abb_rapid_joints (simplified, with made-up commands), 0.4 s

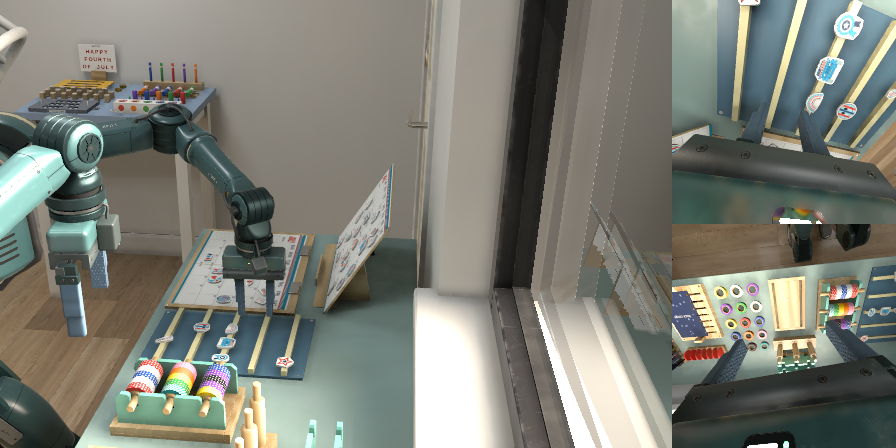R joints 130 68 -93 121 -59 111 -122, 315 -284 296, 0 0 -100, 0 100 0, 110. L joints 94 30 -106 89 -86 76 -37, 500 134 41, 0 0 -100, -100 8 0, 42. Torso joints 326. Base. Camera 576 -1168 795, 5 91 -41, 100 -5 2
T_ROB_R: MoveAbsJ [129.7,68.3,-93.4,120.8,-59.0,110.5,-122.2], v10, fine, tool0;
T_ROB_R: g_MoveTo 110.0;
T_ROB_L: MoveAbsJ [94.2,30.1,-106.1,88.7,-85.9,76.5,-37.0], v10, fine, tool0;
T_ROB_L: g_MoveTo 41.5;
Set_torso [325.9];
Set_base [0.0,0.0,0.0];

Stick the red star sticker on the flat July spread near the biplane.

T_ROB_R: MoveAbsJ [129.7,68.4,-93.4,120.8,-59.0,110.5,-122.3], v10, fine, tool0;
T_ROB_L: MoveAbsJ [90.8,12.0,-103.8,68.3,-84.7,77.8,-41.0], v300, fine, tool0;
Set_base [-0.1,0.0,0.0];
